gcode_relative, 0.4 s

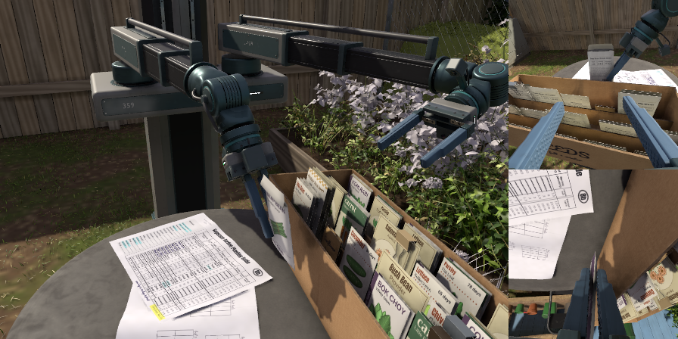R 834 -50 123, 57 14 -81, -3 99 15, 9. L 843 188 229, 19 -91 -36, -98 -20 0, 80. Camera 1365 -288 501, -85 33 -42, 36 93 0

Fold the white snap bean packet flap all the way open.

T1 G91 G1 X0.0 Y5.5 Z-0.9 A-4.6 B-0.7 C-3.9 S0.1
T2 G91 G1 X-5.6 Y61.8 Z-0.2 A0.0 B0.0 C0.0 S79.3
